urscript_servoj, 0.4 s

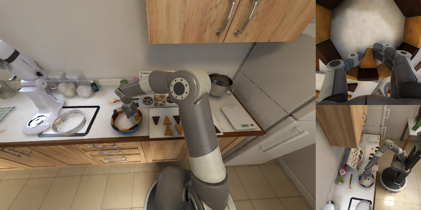R joints -25 37 34 95 -45 60 22, 456 452 32, 8 4 -100, 84 53 9, 34, tips 0 -28 175, 30 22 176, 0 29 178, -30 118 162. Torso joints 739. Base. Head 11 47. Camera 18 172 694, 67 13 -73, 18 -98 0
servoj([-0.4331, 0.6458, 0.5942, 1.6583, -0.7817, 1.0519, 0.3825])
rq_move(198)
set_thumb([0.000, -0.028, 0.175])
set_index([0.030, 0.022, 0.176])
set_middle([0.000, 0.029, 0.178])
set_ring([-0.030, 0.118, 0.162])
set_torso([0.739])
set_base([0.000, 0.000, 0.0000])
set_head([0.1860, 0.8221])

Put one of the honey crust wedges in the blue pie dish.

servoj([-0.4295, 0.6371, 0.5969, 1.6572, -0.7780, 1.0617, 0.3734])
rq_move(183)
set_thumb([0.000, -0.036, 0.176])
set_index([0.030, 0.029, 0.178])
set_middle([0.000, 0.030, 0.178])
set_ring([-0.030, 0.125, 0.156])
set_base([0.000, 0.000, 0.0005])
set_head([0.1845, 0.8215])
